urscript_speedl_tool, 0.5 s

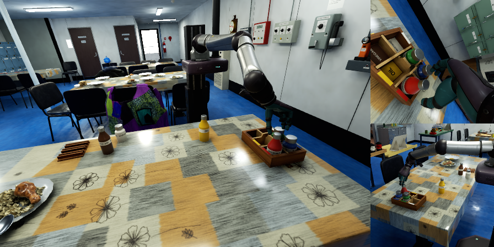R 365 349 609, 11 96 -27, 92 1 39, 72, tips 15 3 124, 24 91 125, 6 89 125, -10 41 62, -22 40 55. Base. Camera 1256, -3 44 90, 100 6 0

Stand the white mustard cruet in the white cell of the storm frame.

speedl(in_tool([0.096, -0.154, -0.130, 0.13, -0.02, 0.37]), a=5)
rq_move(58)
set_thumb([0.000, 0.002, 0.001])
set_index([0.000, 0.000, 0.000])
set_middle([0.000, 0.000, 0.000])
set_ring([0.000, 0.000, 0.003])
set_little([-0.001, 0.000, 0.006])
set_base([0.000, 0.000, 0.000])
